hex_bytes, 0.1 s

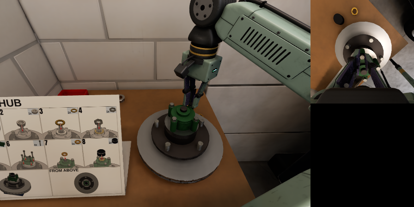R 115 283 348, 0 100 0, 64 0 -77, 12. Base. Camera 490, 0 64 76, 100 0 0

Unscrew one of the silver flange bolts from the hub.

8008008008038026E2F1D800800800
